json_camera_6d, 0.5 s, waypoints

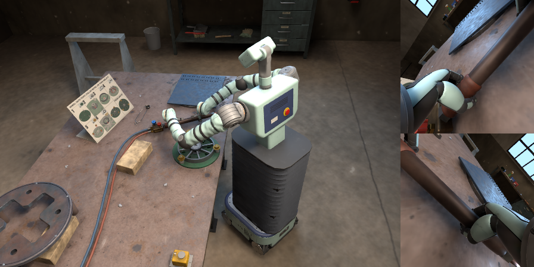R 1 -88 2116, 7 74 67, -21 -64 74, 0, tips 16 39 99, 21 47 102, 5 41 99. L -189 -50 2096, 7 74 67, 20 64 -74, 12, tips 14 -28 102, 20 -54 104, 5 -52 103. Base. Camera 1361, -7 -74 -67
{"right": {"position": [0.001, -0.088, 2.116], "rotation": [-0.976, 0.189, -0.107, -0.205, -0.643, 0.738], "gripper": 0.000, "thumb": [0.016, 0.039, 0.099], "index": [0.021, 0.047, 0.102], "middle": [0.005, 0.041, 0.099]}, "left": {"position": [-0.189, -0.050, 2.096], "rotation": [0.976, -0.191, 0.104, 0.204, 0.643, -0.738], "gripper": 0.012, "thumb": [0.014, -0.028, 0.102], "index": [0.020, -0.054, 0.104], "middle": [0.005, -0.052, 0.103]}, "base": [0.000, 0.000, 0.000]}

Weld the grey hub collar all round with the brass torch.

{"right": {"position": [0.003, -0.089, 2.116], "rotation": [-0.976, 0.188, -0.108, -0.206, -0.644, 0.737], "gripper": 0.000, "thumb": [0.015, 0.054, 0.092], "index": [0.017, 0.032, 0.098], "middle": [0.004, 0.035, 0.098]}, "left": {"position": [-0.193, -0.051, 2.094], "rotation": [0.976, -0.189, 0.109, 0.206, 0.643, -0.738], "gripper": 0.000, "thumb": [0.016, -0.051, 0.091], "index": [0.017, -0.039, 0.099], "middle": [0.005, -0.042, 0.098]}, "base": [0.000, 0.000, 0.000]}
